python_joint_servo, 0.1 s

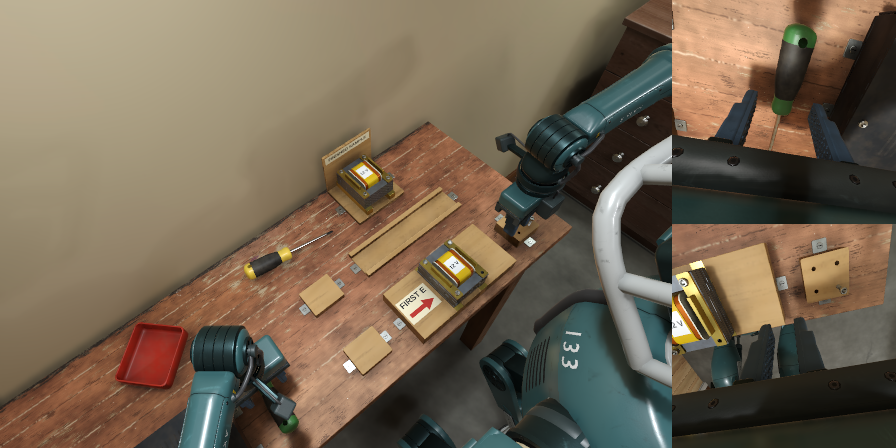R joints 111 51 -103 135 -79 84 -97, 308 -168 117, 0 -1 -100, -1 -100 1, 22. L joints 91 77 -95 117 -90 86 -141, 380 346 59, -1 -2 -100, 1 100 -2, 54. Torso joints 291. Base. Camera 143 298 787, 47 -28 -84, -61 -78 -9
right.servo_j([1.933, 0.897, -1.800, 2.364, -1.373, 1.460, -1.701])
right.gripper.move(0.022)
left.servo_j([1.595, 1.340, -1.662, 2.036, -1.575, 1.508, -2.456])
left.gripper.move(0.054)
torso.move(0.291)
base.move(0.000, 0.000, 0.000)

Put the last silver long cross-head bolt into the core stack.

right.servo_j([1.938, 1.094, -1.880, 2.379, -1.445, 1.473, -1.878])
